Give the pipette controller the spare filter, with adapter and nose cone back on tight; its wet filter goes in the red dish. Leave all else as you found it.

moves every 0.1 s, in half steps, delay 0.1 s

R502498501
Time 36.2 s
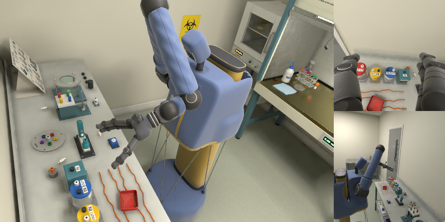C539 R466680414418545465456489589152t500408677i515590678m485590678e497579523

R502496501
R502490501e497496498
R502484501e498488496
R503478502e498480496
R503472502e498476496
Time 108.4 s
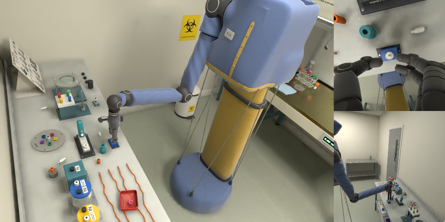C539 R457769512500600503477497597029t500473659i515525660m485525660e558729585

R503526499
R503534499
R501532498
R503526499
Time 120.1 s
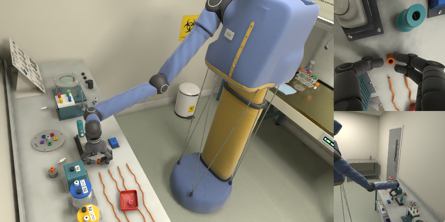C539 R442782471506600502597493521025t500475658i515523660m485523660e515699560

hold
R506496501t500505501i500495500m500495500
hold
Rt500505500i500495500m500495500
R504496500t500504500i500495500m500495500
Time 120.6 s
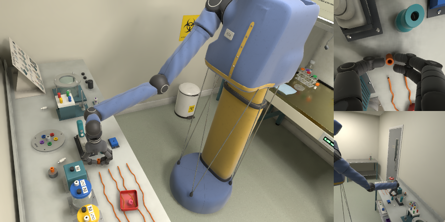C539 R443782472506600502597493521016t500480659i515519660m485519660e516699560

Ri500496500m500495500
Rt500503500
Rt500499499i500499499m500500499
Rt500501498i500498499m500499499
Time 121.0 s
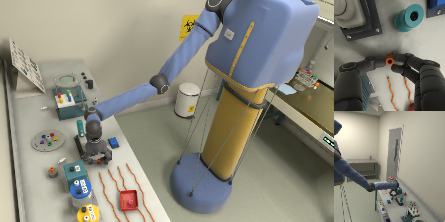C539 R443782472506600502597493521011t500482659i515516660m485515660e516699560

Rt500503497i500496498m500498498
hold
Rt500505498i500495498m500496499
hold
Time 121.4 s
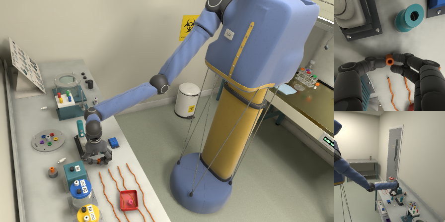C539 R443782472506600502597493521009t500483657i515516660m485513658e516699560

R503490499t500504499
R503484499
R503480499t500501500i500496499m500501501
R504480500m500502501
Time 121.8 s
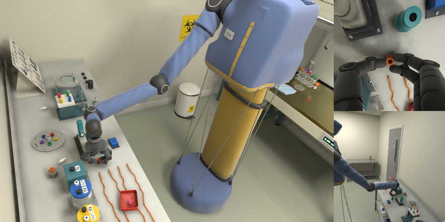C539 R443780472506600501597494521007t500483658i515516660m485511658e516699559

R504486500
Rt500501500
hold
hold
